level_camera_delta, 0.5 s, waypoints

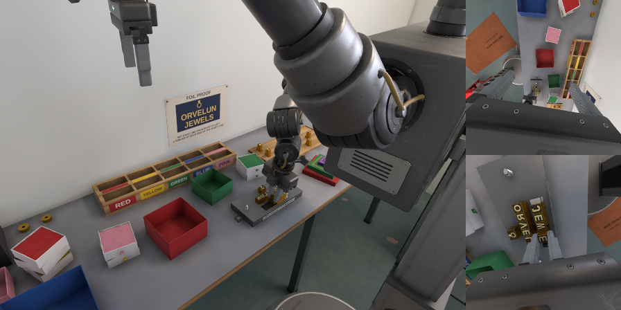R 166 643 727, -7 99 8, 65 11 -76, 17. L -177 177 552, 0 100 0, -49 0 87, 110. Base. Camera 703, 2 55 83, 100 -4 0

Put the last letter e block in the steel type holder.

R500513501493500495483 L500500500 B500500500
